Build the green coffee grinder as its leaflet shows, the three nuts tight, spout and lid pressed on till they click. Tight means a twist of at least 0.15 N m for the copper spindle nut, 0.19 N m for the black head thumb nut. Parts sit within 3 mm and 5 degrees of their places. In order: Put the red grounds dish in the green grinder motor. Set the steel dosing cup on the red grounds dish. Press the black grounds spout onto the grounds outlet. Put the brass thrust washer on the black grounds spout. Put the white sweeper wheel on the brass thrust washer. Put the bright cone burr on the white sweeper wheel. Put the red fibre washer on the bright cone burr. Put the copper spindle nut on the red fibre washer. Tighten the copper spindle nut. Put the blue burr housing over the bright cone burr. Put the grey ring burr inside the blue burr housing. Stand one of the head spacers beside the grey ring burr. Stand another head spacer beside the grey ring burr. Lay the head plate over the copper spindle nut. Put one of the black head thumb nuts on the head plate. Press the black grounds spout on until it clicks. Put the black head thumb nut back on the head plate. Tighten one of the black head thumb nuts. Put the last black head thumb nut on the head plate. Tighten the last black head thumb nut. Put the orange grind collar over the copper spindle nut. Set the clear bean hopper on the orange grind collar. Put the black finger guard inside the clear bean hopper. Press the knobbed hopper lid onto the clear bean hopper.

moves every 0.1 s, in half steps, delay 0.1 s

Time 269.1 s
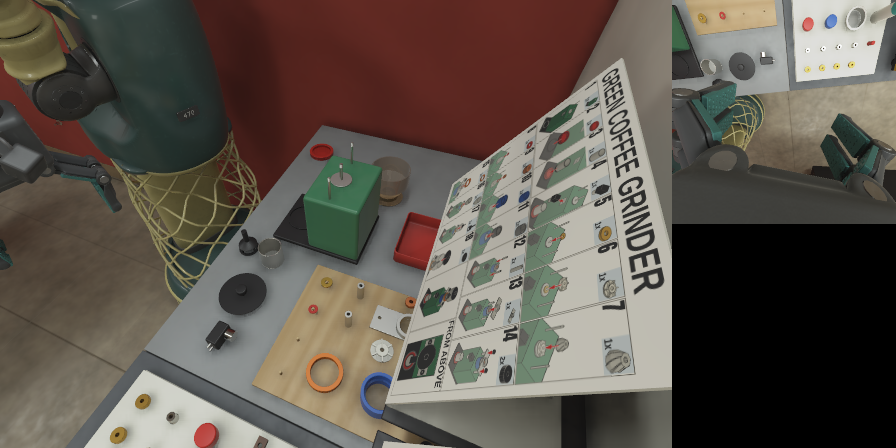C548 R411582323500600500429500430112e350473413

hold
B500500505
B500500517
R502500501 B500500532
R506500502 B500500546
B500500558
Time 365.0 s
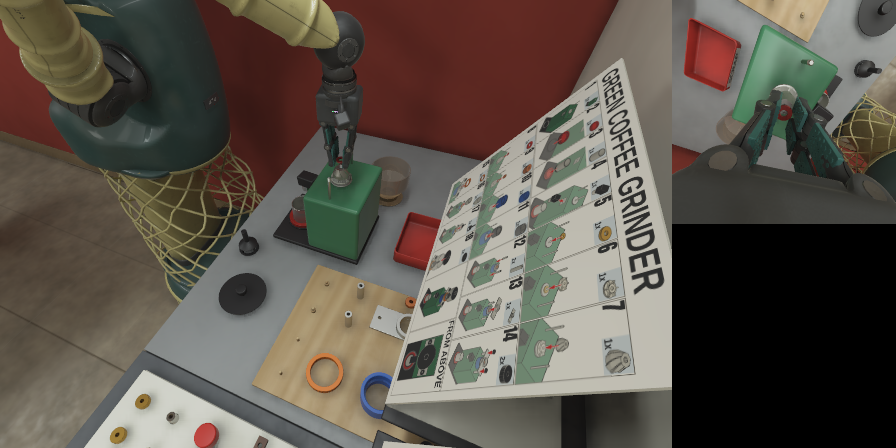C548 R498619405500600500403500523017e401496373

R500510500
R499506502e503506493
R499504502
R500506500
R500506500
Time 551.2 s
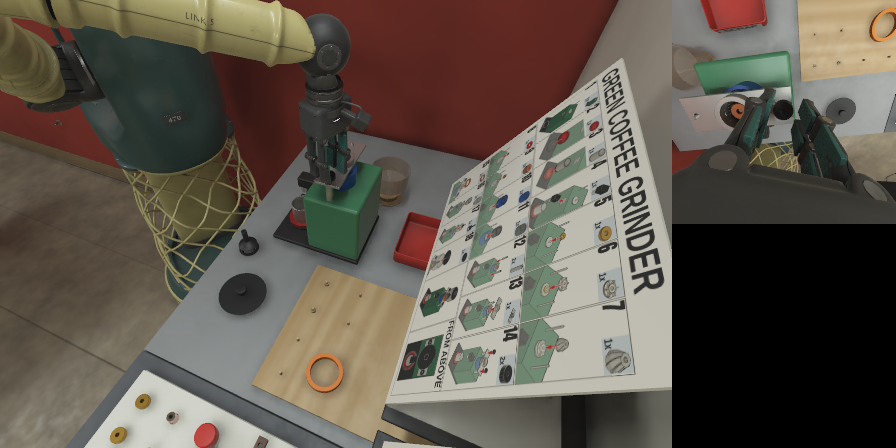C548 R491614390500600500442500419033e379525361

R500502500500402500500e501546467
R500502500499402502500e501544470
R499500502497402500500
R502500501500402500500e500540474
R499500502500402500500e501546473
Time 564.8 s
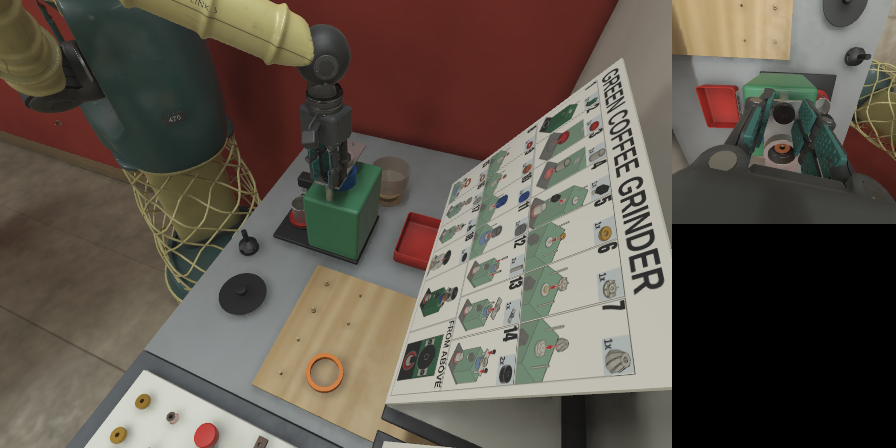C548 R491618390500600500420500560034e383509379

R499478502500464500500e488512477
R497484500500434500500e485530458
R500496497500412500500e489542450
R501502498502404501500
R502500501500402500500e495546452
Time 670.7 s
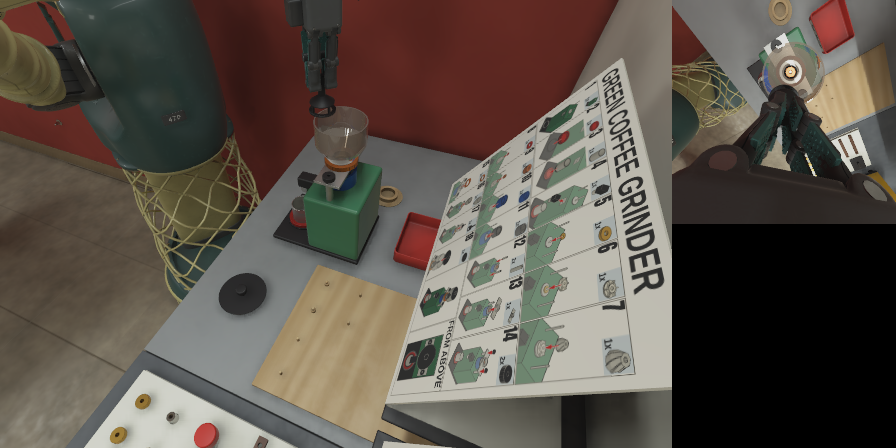C548 R493578405499600500532500405008e384530360

R522560502500504497500e518524497
R506546502
R502530501
R500516500
hold
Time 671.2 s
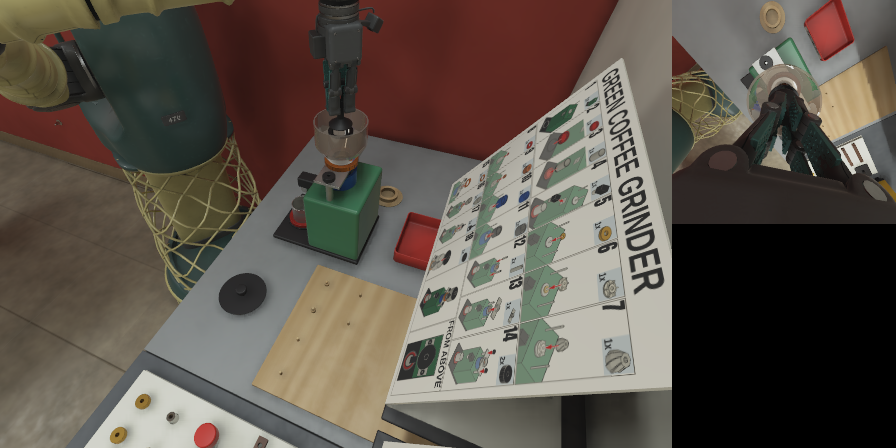C548 R498589406500600500530500404008e387533360

hold
hold
hold
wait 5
R500504500
R500508500
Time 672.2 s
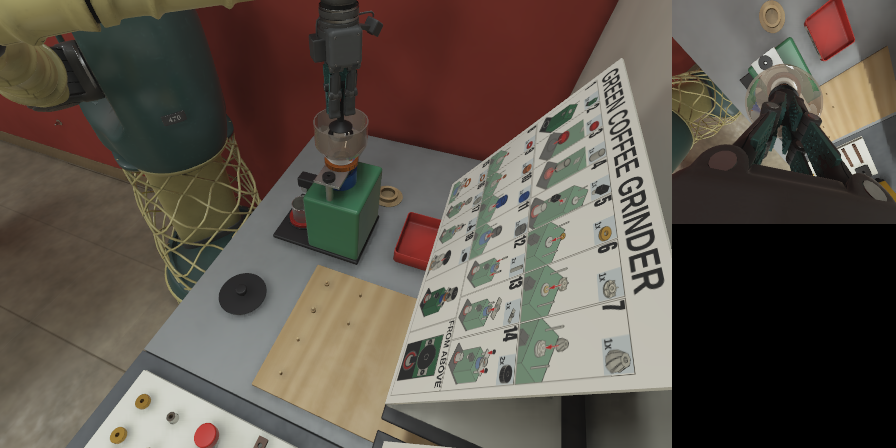C548 R498590406500600500530500404008e387533359

R500510500
R500510500
R500510500
R500510500
R500512500
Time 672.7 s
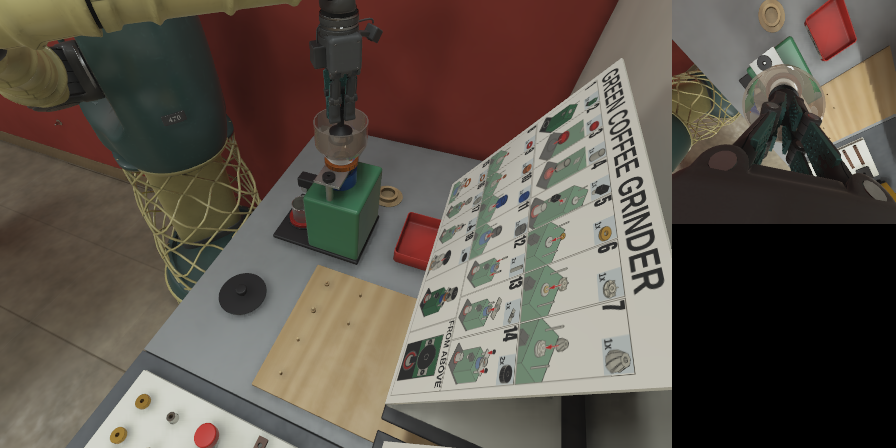C548 R498593405500600500530500405008e387534359

R500512500e504510495
R500510500
R500510500
R500510500
R499510502
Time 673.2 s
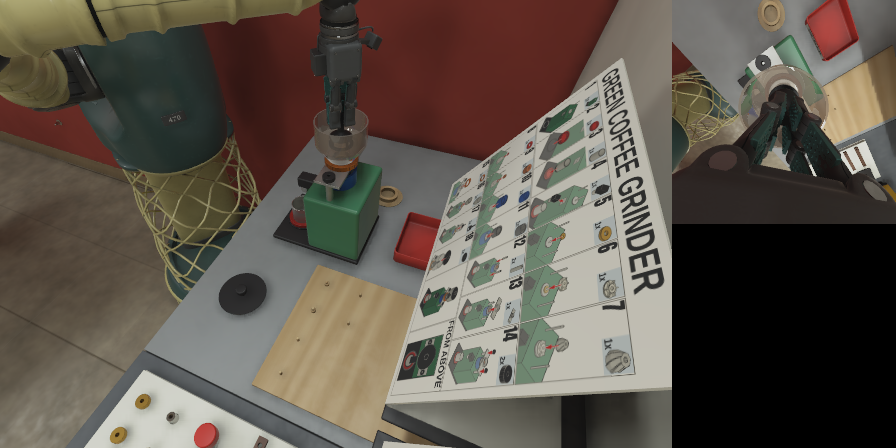C548 R498596405500600500530500405008e387536358

R500510500
R500510500
R502510501
R500510503
R499510502
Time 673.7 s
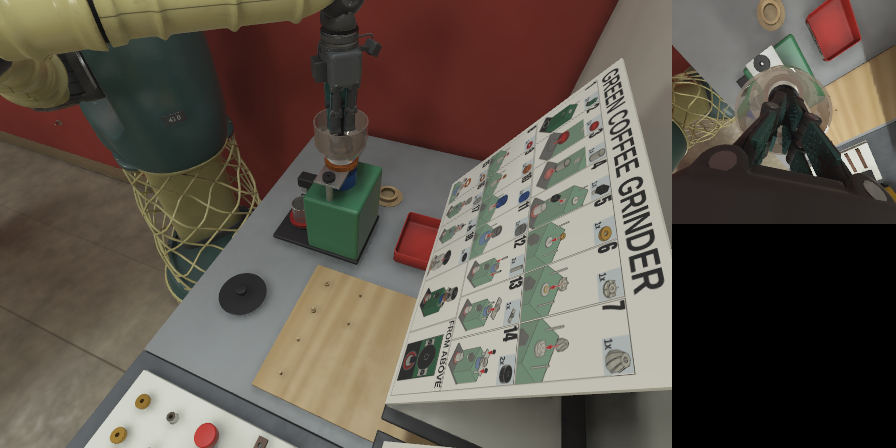C548 R498599406500600500530500404008e388537358

R500510500
R500510500e504512495
R500510500
R500510500
R500508500
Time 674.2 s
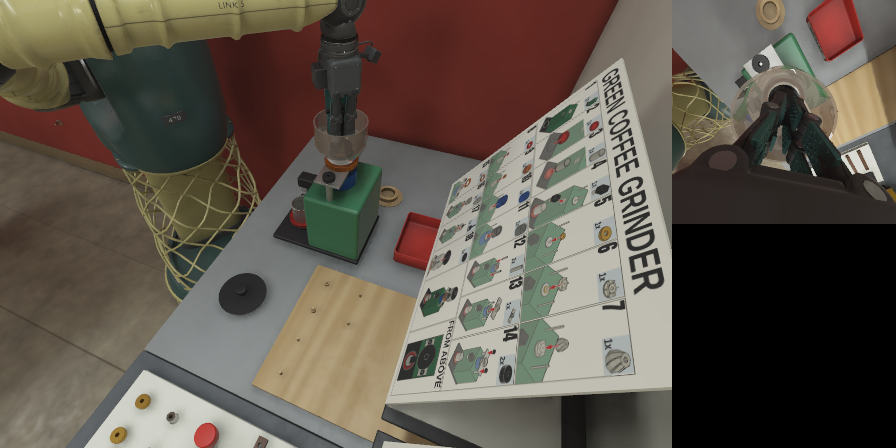C548 R498602405500600500530500404008e388539357

R500506500
R500506500
R500506500
R499506502
hold
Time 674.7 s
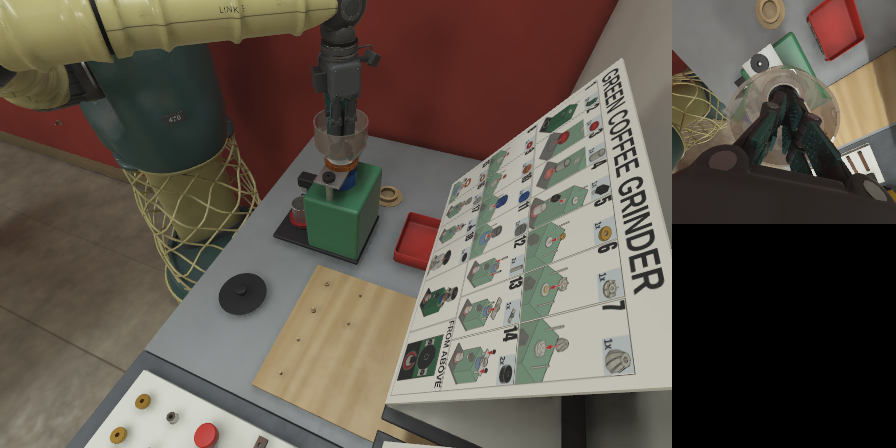C548 R498603405500600500530500404008e388539357

R500500500
hold
hold
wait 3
R502500501500500500515
R500500503500500500513
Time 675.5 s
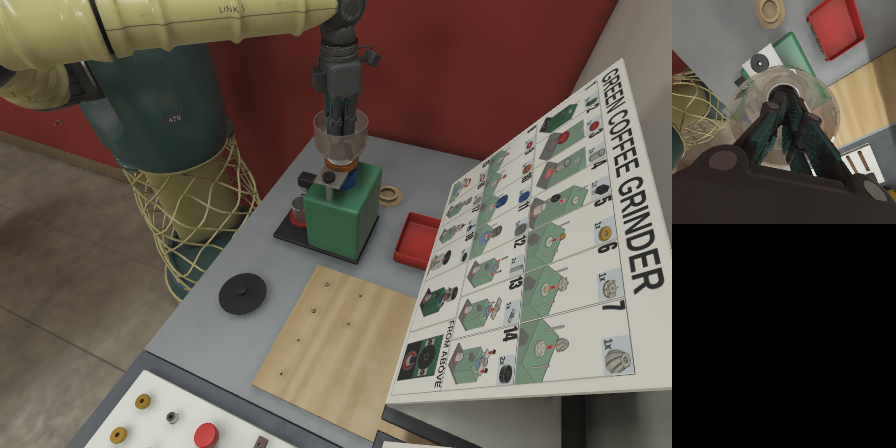C548 R498603405500600500530500405009e388539357

hold
hold
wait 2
R500480500
R500460500
R496442499e492480507
